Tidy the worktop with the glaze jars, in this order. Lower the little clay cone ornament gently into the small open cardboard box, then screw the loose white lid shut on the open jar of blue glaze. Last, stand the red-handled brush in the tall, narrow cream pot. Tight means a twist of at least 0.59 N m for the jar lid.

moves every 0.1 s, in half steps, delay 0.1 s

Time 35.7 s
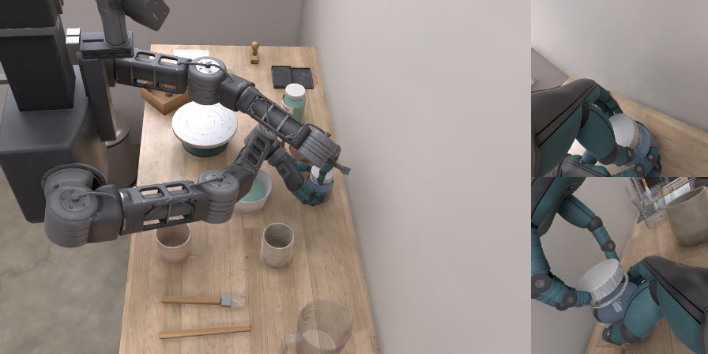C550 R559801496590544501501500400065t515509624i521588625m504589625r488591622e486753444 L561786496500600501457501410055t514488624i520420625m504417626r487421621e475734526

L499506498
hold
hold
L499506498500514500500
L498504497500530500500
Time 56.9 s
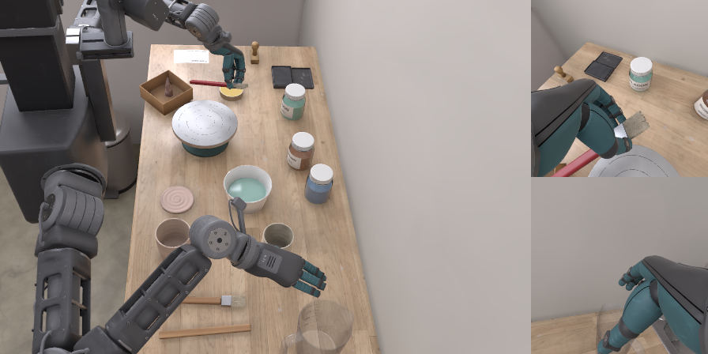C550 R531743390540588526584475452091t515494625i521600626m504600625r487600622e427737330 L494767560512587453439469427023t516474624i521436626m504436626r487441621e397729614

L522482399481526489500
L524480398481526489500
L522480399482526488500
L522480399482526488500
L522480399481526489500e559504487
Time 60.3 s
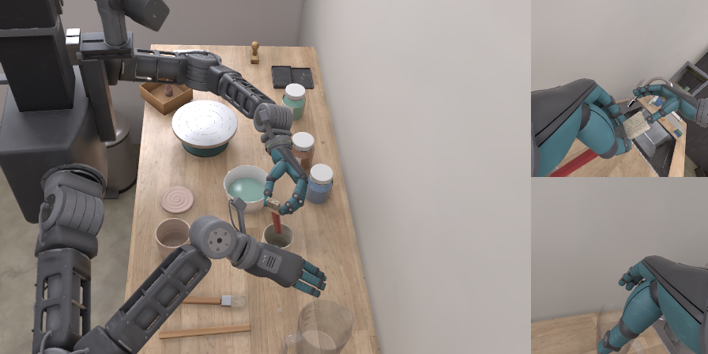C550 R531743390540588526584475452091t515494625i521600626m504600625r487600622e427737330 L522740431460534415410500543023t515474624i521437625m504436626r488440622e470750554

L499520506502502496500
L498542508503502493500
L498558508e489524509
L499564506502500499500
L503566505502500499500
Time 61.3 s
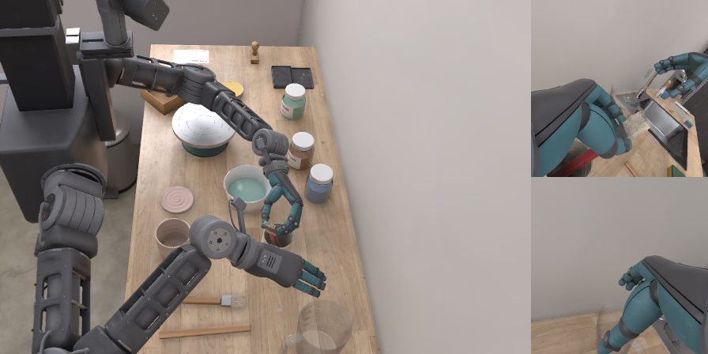C550 R531743390540588526584475452091t515494625i521600626m504600625r487600622e427737330 L522767433460538416410502544023t515474624i521437625m504436626r488441621e464764555

L500518500
L501514502
L500508500
hold
hold
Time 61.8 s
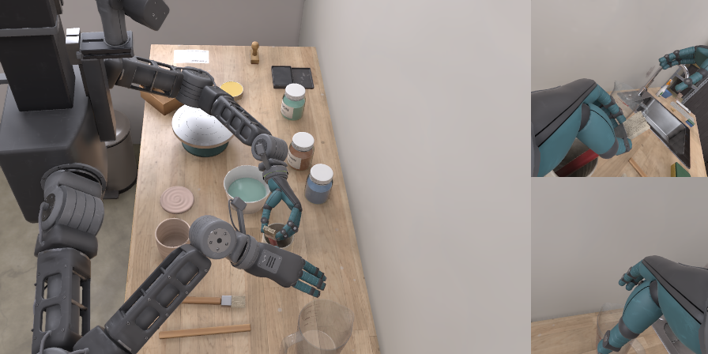C550 R531743390540588526584475452091t515494625i521600626m504600625r487600622e427737330 L522770433460538416410502543023t515474624i521437625m504436626r488441621e463766554

hold
Lt501488497i499507498m500504498r500501500
Lt499500500i500501500m500501500r500501500
Lt500502500i500498500m500498500r500498500
Lt500504500i500496500m500495500r500495500
Lt500508500i500488500m500488500r500489500
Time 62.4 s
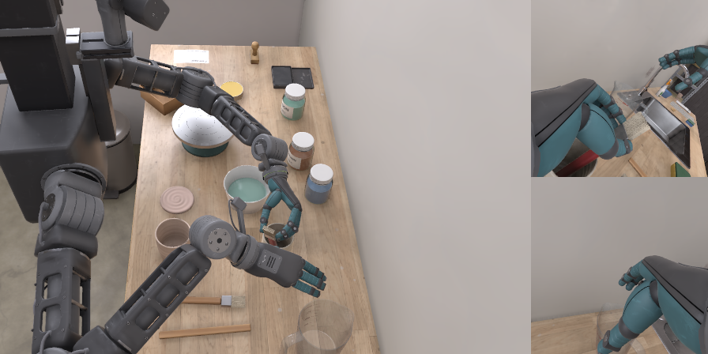C550 R531743390540588526584475452091t515494625i521600626m504600625r487600622e427737330 L522770433460538416410502543028t515477625i521434626m504434626r488439621e464766554

Lt500514500i500483500m500483500r500483500
Lt500510500i500487500m500488500
Lt500505500r500488500
hold
hold
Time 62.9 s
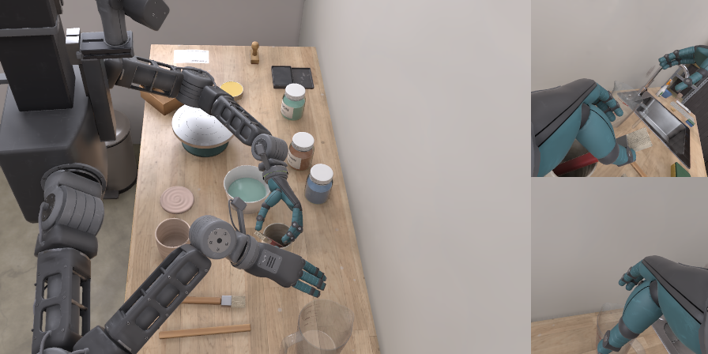C550 R531743390540588526584475452091t515494625i521600626m504600625r487600622e427737330 L522770433460538416410502543056t515489625i521418626m504418626r488419621e464766554

Lt500499500
hold
L504494507
L510486519
L515478533
L519474540
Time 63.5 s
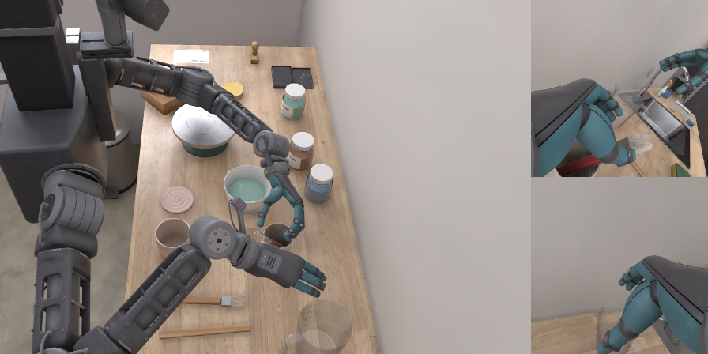C550 R531743390540588526584475452091t515494625i521600626m504600625r487600622e427737330 L524767437461538416410502543055t515488625i521418626m504418626r488418621e463765556

L519474543e500486522
L520472544e498486523
L514462546e498484526
L503452548e495480532
L492446546e494476538
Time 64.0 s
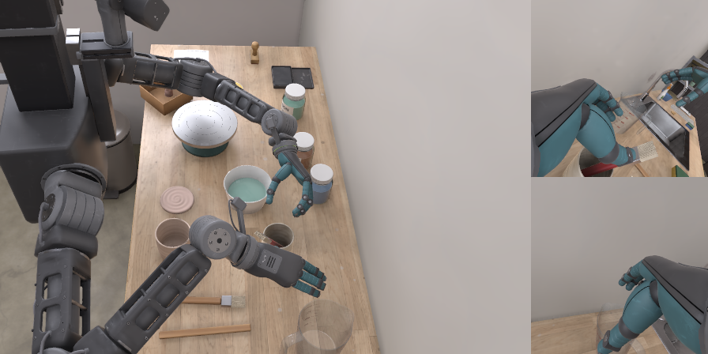C550 R531743390540588526584475452091t515494625i521600626m504600625r487600622e427737330 L527758449461538416410502543055t515488625i521418626m504418626r488418621e463760563

L483444540e493476536
L481450529e494480530
L484464520e495484522
L491480511e497488514
L495490503
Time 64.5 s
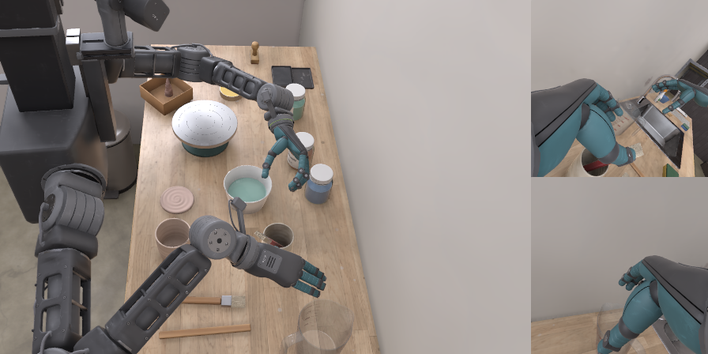C550 R531743390540588526584475452091t515494625i521600626m504600625r487600622e427737330 L524747457461538416410502543055t515488625i521418626m504418626r488418621e461755571

hold
hold
hold
hold
hold
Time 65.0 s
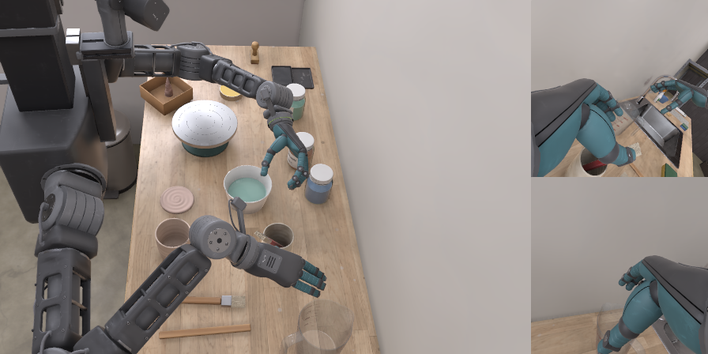C550 R531743390540588526584475452091t515494625i521600626m504600625r487600622e427737330 L523746456460538416410502543055t515488625i521418626m504418626r488418621e461755571

hold
hold
hold
hold
hold
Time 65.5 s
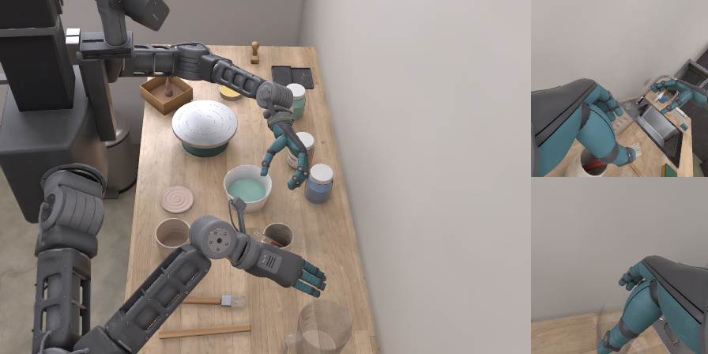C550 R531743390540588526584475452091t515494625i521600626m504600625r487600622e427737330 L523746456460538416410502543055t515488625i521418626m504418626r488418621e461755571

done
